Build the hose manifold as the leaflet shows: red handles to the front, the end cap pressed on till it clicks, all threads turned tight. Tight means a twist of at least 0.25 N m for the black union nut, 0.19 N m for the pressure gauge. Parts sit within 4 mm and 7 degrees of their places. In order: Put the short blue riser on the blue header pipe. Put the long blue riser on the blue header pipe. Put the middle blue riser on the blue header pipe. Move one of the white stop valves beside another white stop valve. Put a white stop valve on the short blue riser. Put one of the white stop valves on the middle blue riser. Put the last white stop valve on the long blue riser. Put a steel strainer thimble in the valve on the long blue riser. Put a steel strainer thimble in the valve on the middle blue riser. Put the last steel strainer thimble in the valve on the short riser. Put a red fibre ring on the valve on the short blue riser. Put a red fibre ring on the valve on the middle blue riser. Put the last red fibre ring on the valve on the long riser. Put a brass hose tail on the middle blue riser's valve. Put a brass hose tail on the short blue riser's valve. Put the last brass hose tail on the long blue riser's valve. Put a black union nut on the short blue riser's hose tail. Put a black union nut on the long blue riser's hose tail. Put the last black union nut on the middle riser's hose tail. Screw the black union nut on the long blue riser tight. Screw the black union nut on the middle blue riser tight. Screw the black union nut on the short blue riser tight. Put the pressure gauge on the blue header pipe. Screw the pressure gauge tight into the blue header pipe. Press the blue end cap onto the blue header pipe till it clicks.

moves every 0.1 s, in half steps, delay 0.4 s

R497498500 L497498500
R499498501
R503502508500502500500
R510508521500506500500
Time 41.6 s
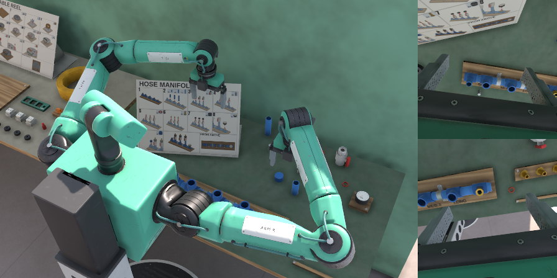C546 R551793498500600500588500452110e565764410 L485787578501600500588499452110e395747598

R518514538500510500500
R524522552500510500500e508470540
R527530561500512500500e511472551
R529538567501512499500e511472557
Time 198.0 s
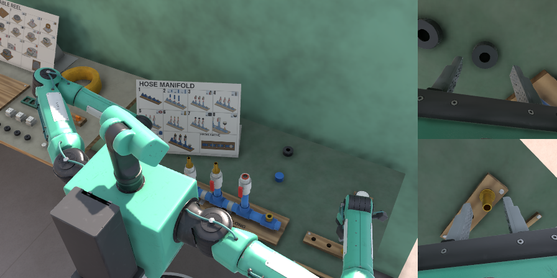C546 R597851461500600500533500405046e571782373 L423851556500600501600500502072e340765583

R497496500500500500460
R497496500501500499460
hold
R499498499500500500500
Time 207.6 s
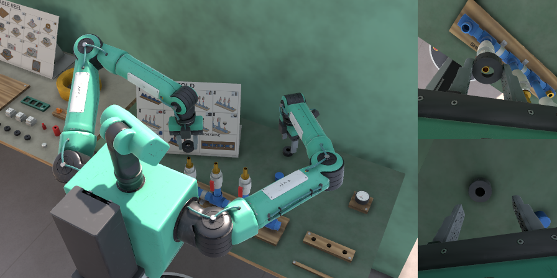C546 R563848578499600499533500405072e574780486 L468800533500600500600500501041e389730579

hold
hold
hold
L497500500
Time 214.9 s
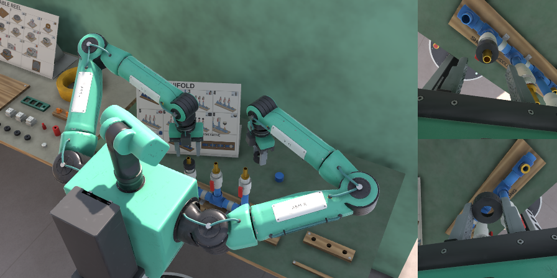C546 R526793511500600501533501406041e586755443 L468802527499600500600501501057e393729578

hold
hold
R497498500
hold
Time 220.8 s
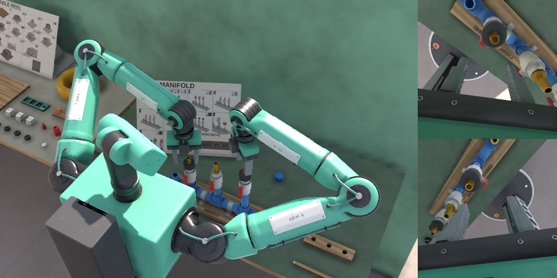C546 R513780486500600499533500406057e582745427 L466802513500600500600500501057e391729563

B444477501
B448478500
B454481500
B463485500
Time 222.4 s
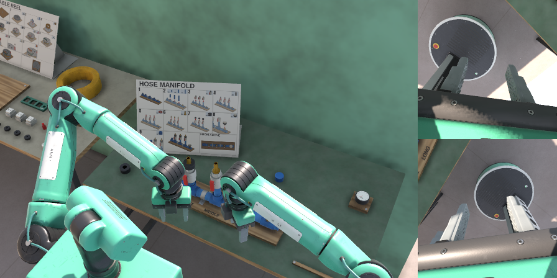C546 R508780433500600500533500406057e576745375 L459802462499600500600501501068e383730511

L446534582e418542511
L446536585e418546508
L446536585e424544503
L447536583e428542498
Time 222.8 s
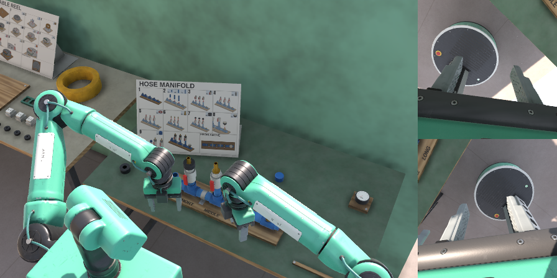C546 R508780434500600500533500406057e576745375 L449810479500600500600500501072e366738516

L447536583e432540494
L447536583e438538491
L449536582e443538491
L447534583e451536490
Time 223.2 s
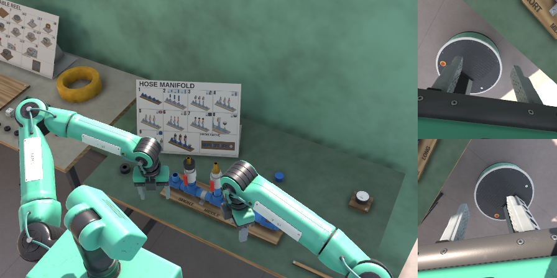C546 R508780434500600500533500406057e576745375 L438818498500600499600500501072e348748517

L447536583e455530489
L447536583e460528489
L447536583e468526490
L449536585
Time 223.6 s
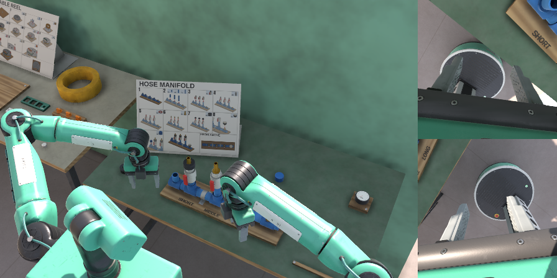C546 R508780434500600500533500406057e576745375 L426826516500600500600500501072e335756515

L450534583
L449536582
L449538582
L452540576e499516501
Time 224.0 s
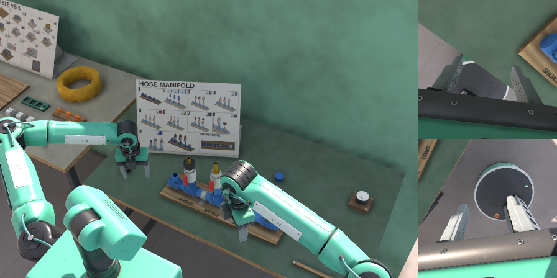C546 R507780434500600500533500406057e576745375 L415834535500600500600500501072e327762512

L456540569e504512504
L467538552
L479536535
L489522517
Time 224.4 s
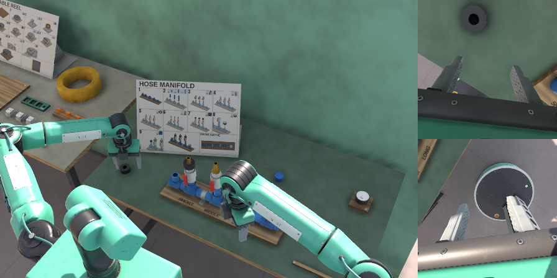C546 R507780434500600500533500406057e576745375 L404843553500600500600500501072e324767511

hold
hold
hold
hold
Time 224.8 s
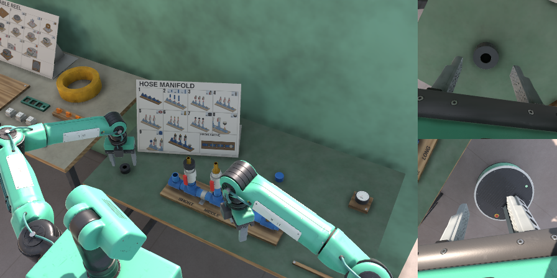C546 R507780434500600500533500406057e576745375 L399851562500600500600500501072e324770512

hold
L503498497
hold
L503496497
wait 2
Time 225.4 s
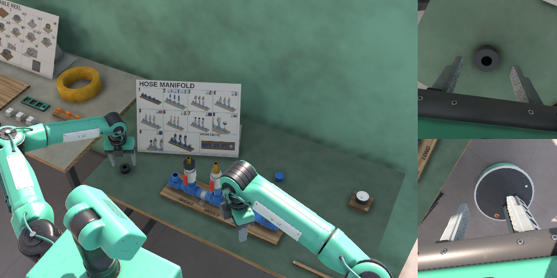C546 R507780434500600500533500406057e576745375 L399851562500600500600500502072e324770512

hold
L497518497
L494536497
L494540497
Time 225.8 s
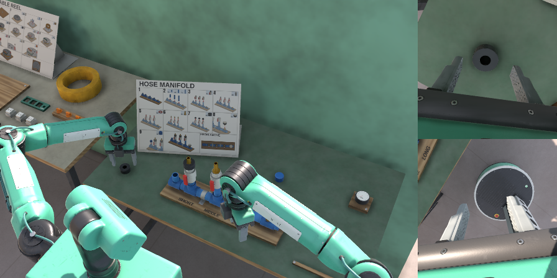C546 R507780434500600500533500406057e576745375 L399850562500600500600500502072e325770512

L499530499
L500516497
hold
hold
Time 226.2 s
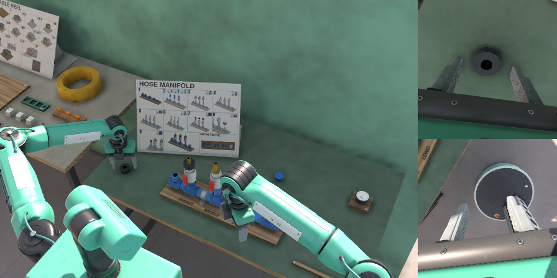C546 R507780434500600500533500406057e576745375 L398857562500600500600500502072e325772513

L500496497500500500460
L501496499500500500460
L500498500500500500460
L499498499500500500460
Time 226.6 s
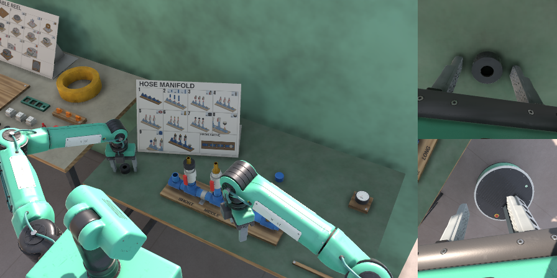C546 R507780434500600500533500406057e576745375 L398859562500600500600500502072e325773513

L500498497500500500490
L500498497500500500490
L500498497500500500490
hold
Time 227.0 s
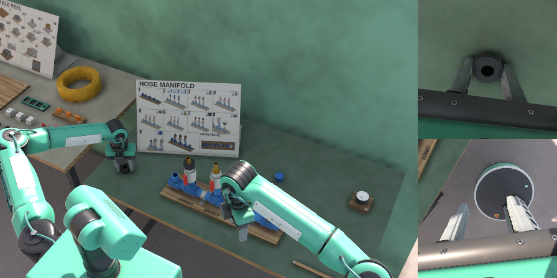C546 R507780434500600500533500406057e576745375 L398859562500600500600500502041e325773513

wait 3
L514474497
L533450496
L557438495e540470517
L575436493
L586436493
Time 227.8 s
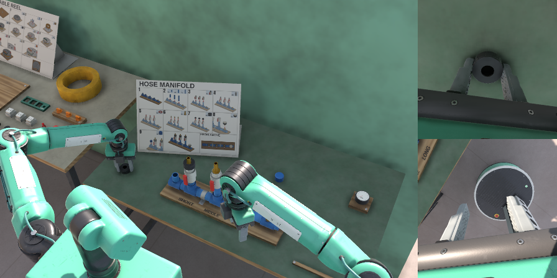C546 R507780434500600500533500406057e576745375 L399857562500600500600500502041e326772513

L588442492
L589442490
L589442490
L591442489e578472516
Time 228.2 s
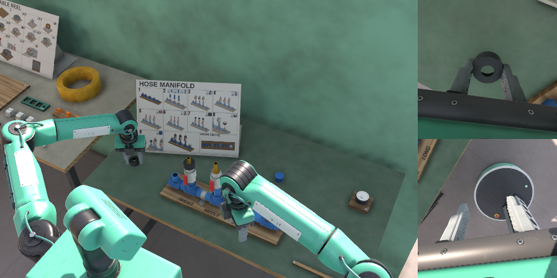C546 R508780434500600500533500406057e576745375 L415844561500600500600500502041e335766517

L589442488e579468512
L588440480
L584442473
L581442465
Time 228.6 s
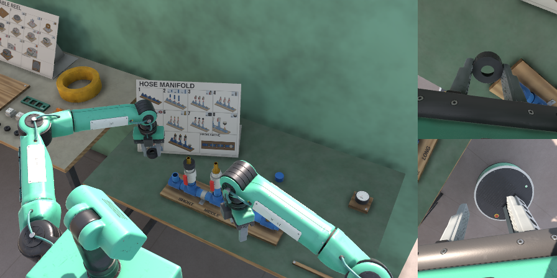C546 R507780434500600500533500406057e576745375 L434832559500600500600500502041e351761521

L578440459501500499500
L575440451
L571442446e564466490
L568442444
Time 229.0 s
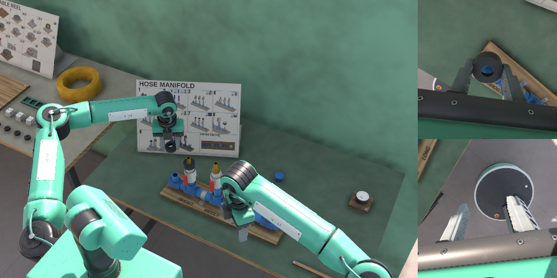C546 R508780434500600500533500406057e576745375 L453819553500600500600500502041e366755522

L567442439
L565444435
L564446437
L564448439
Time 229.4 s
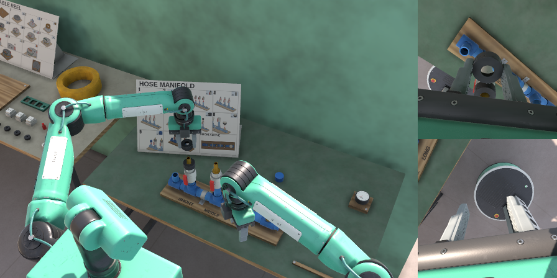C546 R508780433500600500533500406057e576745375 L469807542500600500600500502041e378747520

L560456444e562474478
L548474452
L534490463
L517500480
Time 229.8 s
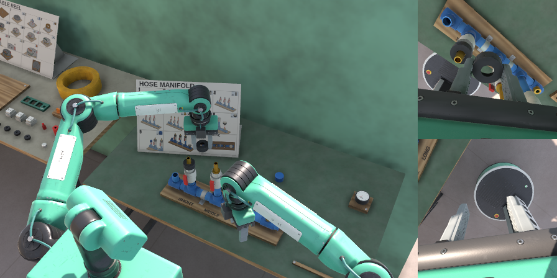C546 R508780433500600500533500406057e576745375 L483795529500600500600500501041e391741516

L504500493
hold
hold
hold
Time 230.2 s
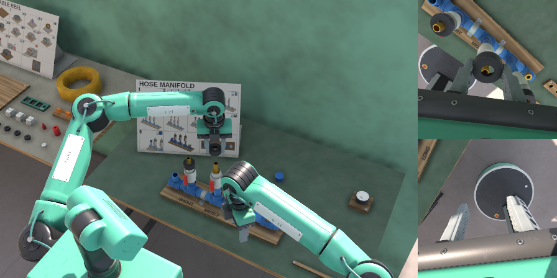C546 R508780433500600500533500406057e576745375 L492792521500600500600500501041e399739513

hold
L496498501
L494498500
L494498500
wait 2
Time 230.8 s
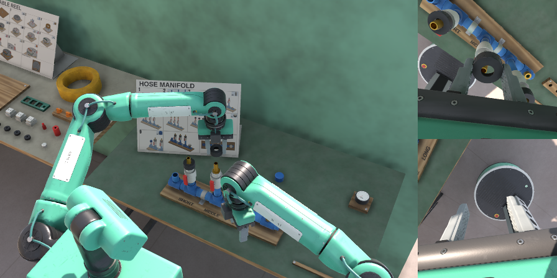C546 R508780433500600500533500406057e576745375 L492792521500600500600500501041e399739513

hold
L496504482
L496510467
L496514465
